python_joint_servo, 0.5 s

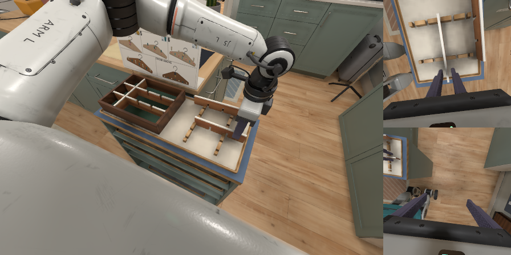R joints 5 124 22 107 131 -102 27, 320 -377 320, 0 0 -100, 0 -100 0, 128. L joints 105 10 -112 88 -73 73 -18, 455 9 56, 0 1 -100, 100 -1 0, 26. Torso joints 361. Base. Head 26 54. Camera 136 32 460, 53 26 -81, 43 -90 0
right.servo_j([0.083, 2.156, 0.384, 1.869, 2.285, -1.781, 0.470])
right.gripper.move(0.128)
left.servo_j([1.841, 0.171, -1.949, 1.531, -1.282, 1.269, -0.313])
left.gripper.move(0.026)
torso.move(0.361)
base.move(0.000, 0.000, 0.000)
head.move(0.450, 0.941)

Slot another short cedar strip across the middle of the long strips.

left.servo_j([1.812, 0.167, -1.966, 1.530, -1.306, 1.241, -0.307])
left.gripper.move(0.000)
head.move(0.447, 0.940)
